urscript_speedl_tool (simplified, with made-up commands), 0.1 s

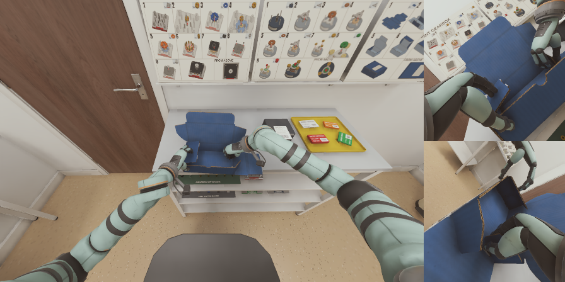R 83 535 364, -2 97 23, -99 -4 11, 0, tips 15 32 104, 17 42 104, 3 41 103. L -92 483 317, 24 85 46, -14 50 -85, 56, tips 13 0 105, 17 -69 105, 4 -69 105. Base. Head 0 45. Camera 550, 0 76 65, 100 0 0

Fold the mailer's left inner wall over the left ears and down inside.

right: speedl(in_tool([0.000, 0.000, 0.000, 0.00, 0.00, 0.00]), a=5)
right: rq_move(255)
right: set_thumb([0.000, 0.000, 0.000])
right: set_index([0.000, 0.000, 0.000])
right: set_middle([0.000, 0.000, 0.000])
left: speedl(in_tool([0.005, -0.001, 0.024, -0.64, -0.01, 0.18]), a=5)
left: rq_move(81)
left: set_thumb([0.000, 0.000, 0.000])
left: set_index([0.000, 0.000, 0.000])
left: set_middle([0.000, 0.000, 0.000])
set_base([0.000, 0.000, 0.00])
set_head([0.00, 0.00])
